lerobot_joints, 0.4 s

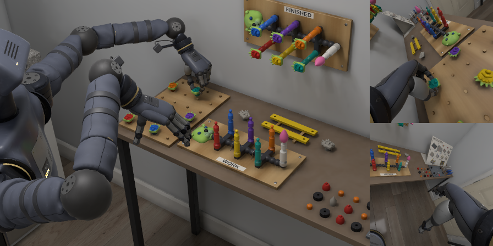R joints 125 36 -81 117 92 -97 81, 433 -88 324, 0 0 -100, 100 0 0, 96, tips 15 -12 123, 21 106 124, 4 106 125, -13 107 122, -28 104 102. L joints 87 72 -93 60 126 -68 -68, 548 532 58, 0 0 -100, -68 74 0, 13, tips 15 -26 124, 16 -64 125, 6 -44 71, -9 -40 64, -21 -39 57. Torso joints 585. Base. Camera 485 -1261 1205, 1 81 -58, 100 -5 -7
{"right_j1.pos": 124.6, "right_j2.pos": 36.1, "right_j3.pos": -81.3, "right_j4.pos": 117.0, "right_j5.pos": 91.6, "right_j6.pos": -97.4, "right_j7.pos": 80.9, "right_grip.pos": 100, "right_thumb_x.pos": 14.9, "right_thumb_y.pos": -12.0, "right_thumb_z.pos": 123.1, "right_index_x.pos": 21.1, "right_index_y.pos": 105.6, "right_index_z.pos": 124.2, "right_middle_x.pos": 3.9, "right_middle_y.pos": 106.3, "right_middle_z.pos": 125.3, "right_ring_x.pos": -12.6, "right_ring_y.pos": 106.7, "right_ring_z.pos": 121.6, "right_little_x.pos": -28.2, "right_little_y.pos": 104.4, "right_little_z.pos": 102.2, "left_j1.pos": 87.5, "left_j2.pos": 72.1, "left_j3.pos": -92.8, "left_j4.pos": 59.9, "left_j5.pos": 125.8, "left_j6.pos": -68.2, "left_j7.pos": -67.9, "left_grip.pos": 14, "left_thumb_x.pos": 15.2, "left_thumb_y.pos": -25.8, "left_thumb_z.pos": 124.4, "left_index_x.pos": 15.9, "left_index_y.pos": -64.2, "left_index_z.pos": 125.4, "left_middle_x.pos": 6.1, "left_middle_y.pos": -43.5, "left_middle_z.pos": 71.5, "left_ring_x.pos": -9.4, "left_ring_y.pos": -39.8, "left_ring_z.pos": 63.6, "left_little_x.pos": -21.2, "left_little_y.pos": -39.3, "left_little_z.pos": 57.3, "t1.pos": 585.0, "forward.pos": 0.0, "left.pos": 0.0, "turn_left.pos": 0.0}

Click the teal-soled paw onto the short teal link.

{"right_j1.pos": 124.6, "right_j2.pos": 36.1, "right_j3.pos": -81.3, "right_j4.pos": 116.9, "right_j5.pos": 91.5, "right_j6.pos": -97.4, "right_j7.pos": 80.8, "right_grip.pos": 100, "right_thumb_x.pos": 14.9, "right_thumb_y.pos": -12.0, "right_thumb_z.pos": 123.1, "right_index_x.pos": 21.1, "right_index_y.pos": 105.6, "right_index_z.pos": 124.3, "right_middle_x.pos": 3.9, "right_middle_y.pos": 106.3, "right_middle_z.pos": 125.3, "right_ring_x.pos": -12.6, "right_ring_y.pos": 106.7, "right_ring_z.pos": 121.6, "right_little_x.pos": -28.2, "right_little_y.pos": 104.3, "right_little_z.pos": 102.2, "left_j1.pos": 95.9, "left_j2.pos": 76.7, "left_j3.pos": -91.0, "left_j4.pos": 73.7, "left_j5.pos": 112.9, "left_j6.pos": -65.5, "left_j7.pos": -40.5, "left_grip.pos": 0, "left_thumb_x.pos": 17.2, "left_thumb_y.pos": -44.8, "left_thumb_z.pos": 119.4, "left_index_x.pos": 17.9, "left_index_y.pos": -47.2, "left_index_z.pos": 120.4, "left_middle_x.pos": 6.2, "left_middle_y.pos": -43.6, "left_middle_z.pos": 67.0, "left_ring_x.pos": -9.4, "left_ring_y.pos": -39.8, "left_ring_z.pos": 59.1, "left_little_x.pos": -20.3, "left_little_y.pos": -40.3, "left_little_z.pos": 55.3, "t1.pos": 585.0, "forward.pos": 0.0, "left.pos": 0.0, "turn_left.pos": 0.0}
